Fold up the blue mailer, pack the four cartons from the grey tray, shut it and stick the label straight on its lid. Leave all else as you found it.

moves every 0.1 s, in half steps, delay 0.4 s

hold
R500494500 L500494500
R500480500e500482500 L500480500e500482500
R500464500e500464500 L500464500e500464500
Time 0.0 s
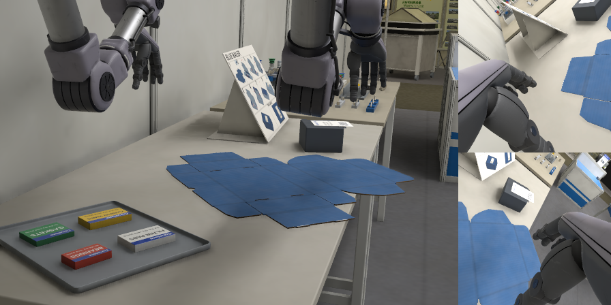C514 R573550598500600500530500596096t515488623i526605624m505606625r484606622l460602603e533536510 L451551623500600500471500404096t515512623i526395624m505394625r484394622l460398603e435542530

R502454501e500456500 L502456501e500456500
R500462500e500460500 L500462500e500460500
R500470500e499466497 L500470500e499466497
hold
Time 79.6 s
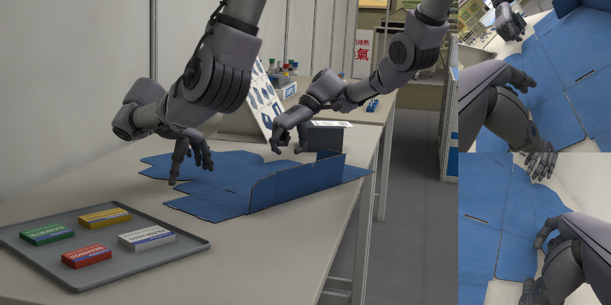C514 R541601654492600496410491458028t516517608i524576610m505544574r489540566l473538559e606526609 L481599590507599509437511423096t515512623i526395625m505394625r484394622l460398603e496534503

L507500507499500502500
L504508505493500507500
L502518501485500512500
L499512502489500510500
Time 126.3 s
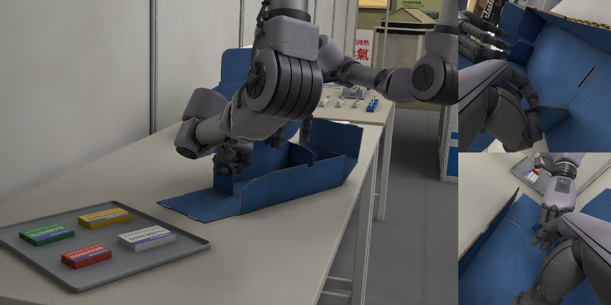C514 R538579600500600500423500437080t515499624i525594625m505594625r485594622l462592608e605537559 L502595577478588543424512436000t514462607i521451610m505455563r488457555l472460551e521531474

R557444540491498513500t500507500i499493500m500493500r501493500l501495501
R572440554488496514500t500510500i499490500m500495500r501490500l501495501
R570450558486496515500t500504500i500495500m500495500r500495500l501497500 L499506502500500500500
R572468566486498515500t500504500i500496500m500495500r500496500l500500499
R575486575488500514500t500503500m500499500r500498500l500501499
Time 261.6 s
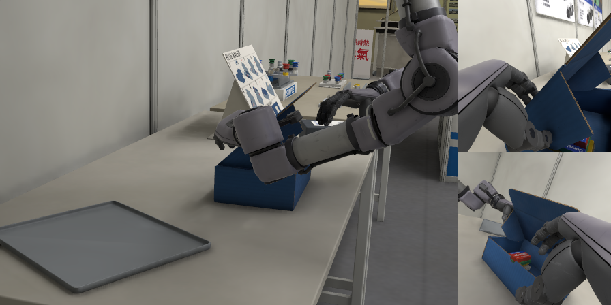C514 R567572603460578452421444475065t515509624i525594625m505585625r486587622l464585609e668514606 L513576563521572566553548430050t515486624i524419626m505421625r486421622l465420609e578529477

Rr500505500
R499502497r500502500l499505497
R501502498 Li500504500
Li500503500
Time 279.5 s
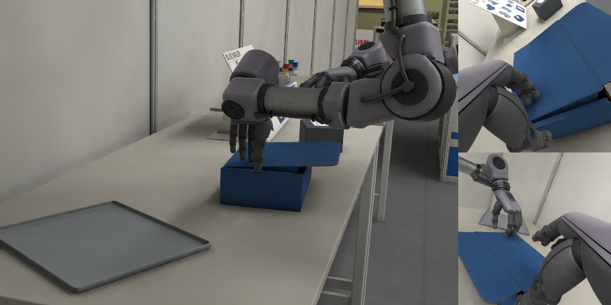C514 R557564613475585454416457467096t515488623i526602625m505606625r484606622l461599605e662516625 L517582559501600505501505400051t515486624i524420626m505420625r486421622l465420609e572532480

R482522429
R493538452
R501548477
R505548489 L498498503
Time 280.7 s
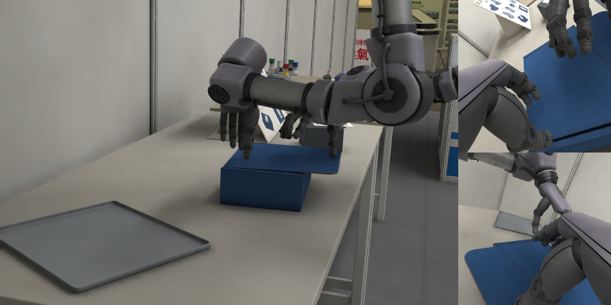C514 R548576582477585453417458464096t515488623i526602625m505606625r484606622l461599605e647526586 L510577570501600503500503400050t515486624i523421626m505420625r486421622l465420609e567535490

R512520503488500526500 L501526498
R511520505487500530500 L502514497499500502500
R508522505486500532500
R507522504487500530500
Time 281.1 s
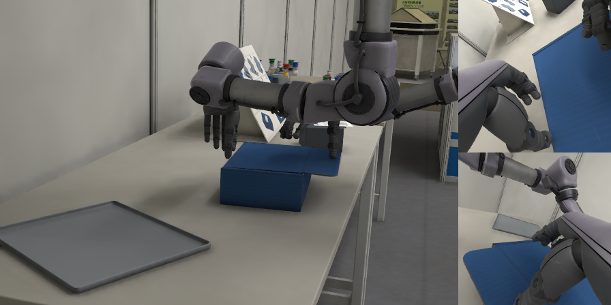C514 R548577582473583451419453465096t516488623i526602625m505606625r484606622l461599605e647526586 L502583582501600500497500400050t515486624i523421626m505420625r486421622l465420609e559538508

R495520504492500519500
R489520502
R497520498501500498500t498498499 Lt499498501
R509522494504500493500t497498499
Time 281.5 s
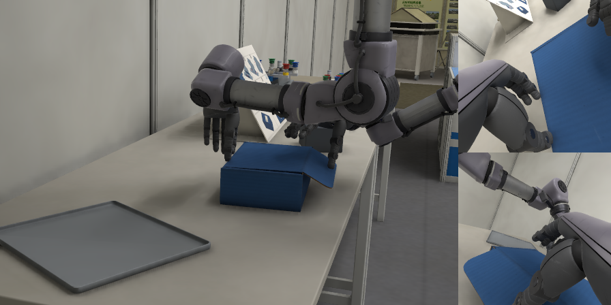C514 R550580583456570443432433470096t516489623i526602625m505606625r484606622l461599605e646527587 L502583583500600499497499400051t516487624i523421626m505420625r486421622l465420609e559538509

R512516493
Rt496499499
R500504500500500500500
Rt497498499
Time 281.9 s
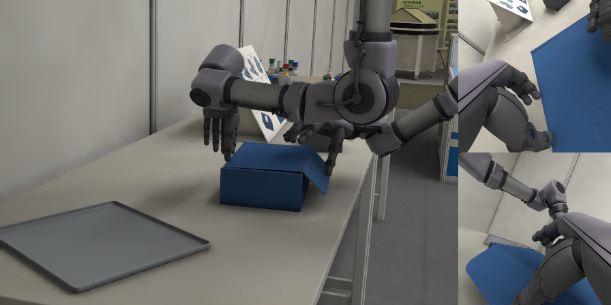C514 R549584583454568443434431471096t518488623i526602625m505606625r484606622l461599605e643529588 L502583583500600499498499400051t516486624i523421626m505420625r486421622l465420609e559538509

R498504499
R493512500500498500500t496497499
R483518503501496498500
R473508504
R468494505t496496498
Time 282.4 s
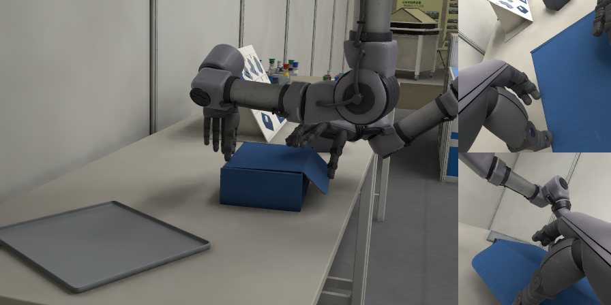C514 R550585583455569443432432471096t516489623i526602625m505606625r484606622l461599605e644528588 L502583582500600499498499400050t515486625i523421626m505420625r486421622l465420609e559538509

R465482506 Lt499498500
R467472507t494502500
R474466507t494507502
R478462505502500501500t493510503 Lt498498500i500500499
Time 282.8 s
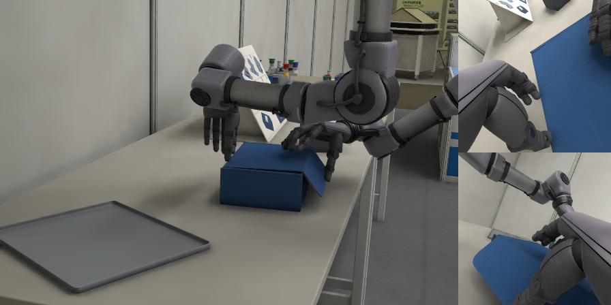C514 R548587584457570443432434470096t517489623i526602625m505606625r484606622l461599605e641530589 L502583582500600499498499400050t515486625i523421626m505420625r486421622l465420609e559538509

R482460502503500499500t493512503
R483460501501498498500
R480462501502498497500t494509502 Lt498498500
R477462502504500493500t496503501
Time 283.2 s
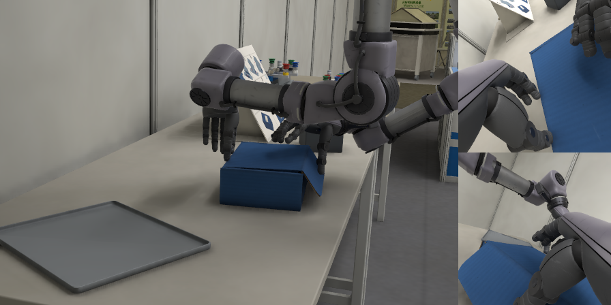C514 R542583584457570443431434470096t517479619i526603625m505606625r484606622l461599605e639531589 L501583582499600499498499400050t516486625i523421626m505420625r486421622l465420609e559538509

R480464501504500491500t499496499
R483466501504500491500t501496499 Li500500501
R488480500504500493500t503498501
Rt505501502
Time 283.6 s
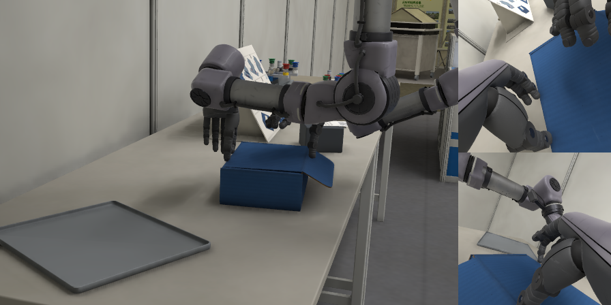C514 R538574585460573444429437468096t511488621i526603625m505606625r484606622l461599605e639531589 L501583583500600499498499400050t514486624i523421625m505420625r486421622l465420609e559538509

Rt504502502
R502500501 Lt500497500i500499500
R506500502499500502500t501501500
R524500499502504511500
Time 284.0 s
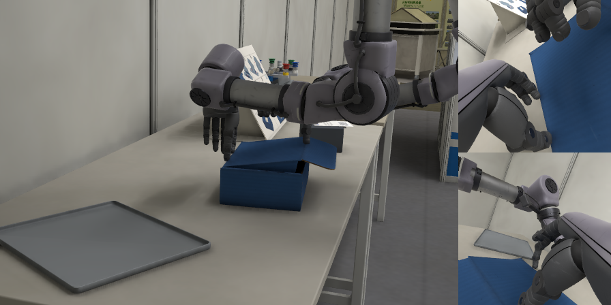C514 R535568585465577447425443466096t511486621i526603625m505606625r484606622l461599605e637531588 L501583583500600499498499400050t514486624i523421625m505420625r486421622l465420609e559538509

R546502499504506519500
R555508496505508522500
R554514495506510520500t500499500 Li500499501
R548520493504510519500
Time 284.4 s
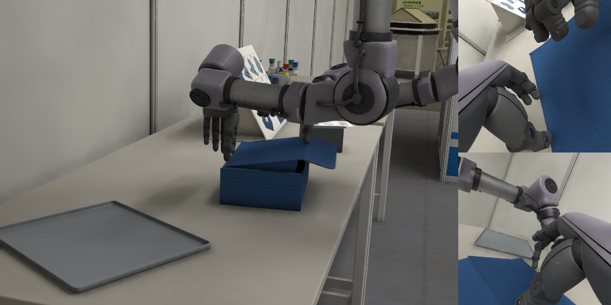C514 R535568585464577447425443466096t515488623i526603625m505606625r484606622l461599605e638531589 L501583582500600500498500400050t514486624i523421625m505420625r486421622l465420609e559538509

R542528494502510518500
R531540496502508511500 Li500498500
R516546498501504506500 Lt500497501
R503548499
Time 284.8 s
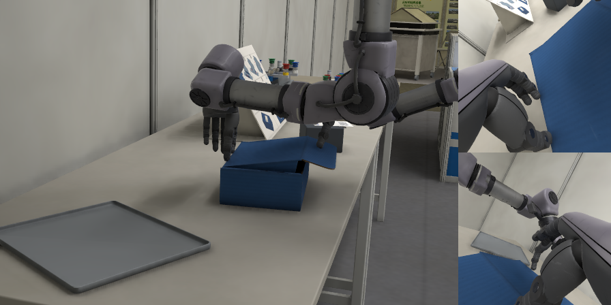C514 R543568585452573451432434468096t515488623i526603625m505606625r484606622l461599605e648525584 L501583582500600500498500400050t515486624i523421625m505420625r486421622l465420609e559538509

R494550501
R494546501
R492540502 Lt501497500
R489534502
